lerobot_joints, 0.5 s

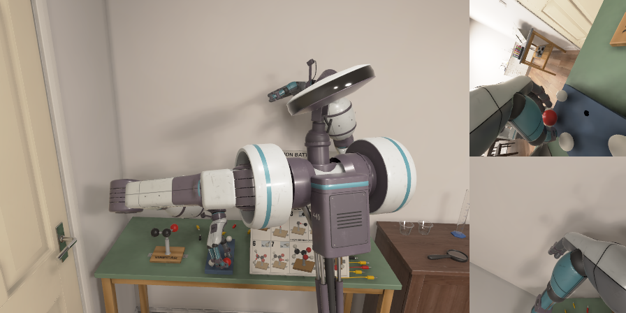R joints 80 25 -14 127 55 -100 105, 620 -55 710, 24 89 -38, 94 -31 -13, 119, tips 21 -14 152, 30 130 154, 6 130 155. L joints 84 53 -99 112 -75 93 15, 396 205 56, -24 -41 -88, 84 -55 2, 47, tips 21 -24 153, 34 -91 154, 9 -92 154. Torso joints 521. Base. Camera -762 471 926, 92 -24 -32, -25 -97 1
{"right_j1.pos": 80.0, "right_j2.pos": 24.6, "right_j3.pos": -13.7, "right_j4.pos": 127.1, "right_j5.pos": 55.1, "right_j6.pos": -100.0, "right_j7.pos": 105.3, "right_grip.pos": 100, "right_thumb_x.pos": 21.3, "right_thumb_y.pos": -13.6, "right_thumb_z.pos": 151.9, "right_index_x.pos": 29.9, "right_index_y.pos": 129.6, "right_index_z.pos": 153.6, "right_middle_x.pos": 5.8, "right_middle_y.pos": 130.2, "right_middle_z.pos": 154.5, "left_j1.pos": 83.9, "left_j2.pos": 53.3, "left_j3.pos": -98.9, "left_j4.pos": 112.2, "left_j5.pos": -75.2, "left_j6.pos": 92.8, "left_j7.pos": 15.1, "left_grip.pos": 39, "left_thumb_x.pos": 21.2, "left_thumb_y.pos": -24.2, "left_thumb_z.pos": 153.3, "left_index_x.pos": 34.0, "left_index_y.pos": -91.3, "left_index_z.pos": 154.2, "left_middle_x.pos": 9.0, "left_middle_y.pos": -92.0, "left_middle_z.pos": 154.5, "t1.pos": 521.1, "forward.pos": 0.0, "left.pos": 0.0, "turn_left.pos": 0.0}

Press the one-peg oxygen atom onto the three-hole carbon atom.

{"right_j1.pos": 80.0, "right_j2.pos": 24.6, "right_j3.pos": -13.6, "right_j4.pos": 127.1, "right_j5.pos": 55.1, "right_j6.pos": -100.0, "right_j7.pos": 105.3, "right_grip.pos": 100, "right_thumb_x.pos": 21.2, "right_thumb_y.pos": -13.5, "right_thumb_z.pos": 151.9, "right_index_x.pos": 30.0, "right_index_y.pos": 129.5, "right_index_z.pos": 153.6, "right_middle_x.pos": 5.7, "right_middle_y.pos": 130.2, "right_middle_z.pos": 154.5, "left_j1.pos": 83.8, "left_j2.pos": 53.2, "left_j3.pos": -99.0, "left_j4.pos": 112.2, "left_j5.pos": -75.3, "left_j6.pos": 92.7, "left_j7.pos": 15.1, "left_grip.pos": 30, "left_thumb_x.pos": 21.2, "left_thumb_y.pos": -30.2, "left_thumb_z.pos": 153.3, "left_index_x.pos": 34.0, "left_index_y.pos": -87.3, "left_index_z.pos": 154.2, "left_middle_x.pos": 8.9, "left_middle_y.pos": -86.0, "left_middle_z.pos": 154.5, "t1.pos": 521.1, "forward.pos": 0.0, "left.pos": 0.1, "turn_left.pos": 0.0}
